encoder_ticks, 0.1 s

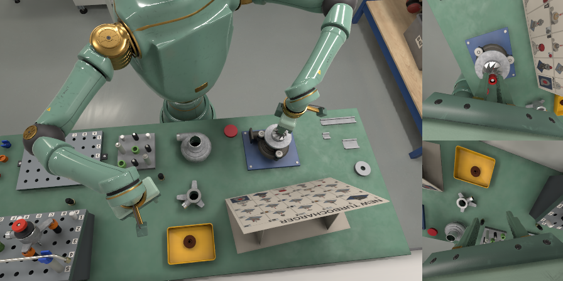R joints 78 66 -58 99 136 -136 81, 460 -403 256, 0 0 -100, 0 -100 0, 58. L joints 110 26 -113 97 127 -87 123, 481 113 189, 0 0 -100, 52 -85 0, 18. Torso joints 356. Base. Camera 683 -344 1014, -33 25 -91, 58 81 1
2935,2797,1392,3173,3592,503,2972,58,3303,2346,767,3148,3489,1062,3446,18,356,0,0,2048

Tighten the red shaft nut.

2935,2797,1392,3173,3592,503,2972,58,3257,2359,828,3145,3476,1004,3151,8,356,0,0,2048
